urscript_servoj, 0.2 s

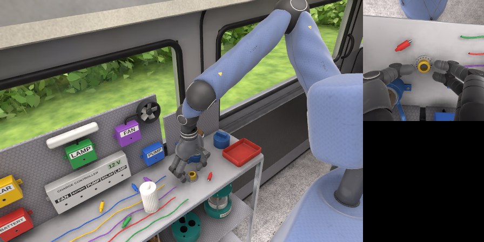R joints 137 17 -108 127 -60 33 111, 508 43 24, 0 0 -100, -1 100 0, 42, tips 0 -33 159, 15 32 160, -15 32 160. Torso joints 356. Camera -15 420 676, 70 -47 -54, -59 -80 -7
servoj([2.3848, 0.3011, -1.8897, 2.2225, -1.0409, 0.5774, 1.9406])
rq_move(185)
set_thumb([0.000, -0.033, 0.159])
set_index([0.015, 0.032, 0.160])
set_middle([-0.015, 0.032, 0.160])
set_torso([0.356])

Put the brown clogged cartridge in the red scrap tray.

servoj([2.3870, 0.3020, -1.8885, 2.2209, -1.0426, 0.5814, 1.9393])
rq_move(196)
set_thumb([0.000, -0.027, 0.159])
set_index([0.015, 0.028, 0.160])
set_middle([-0.015, 0.028, 0.160])
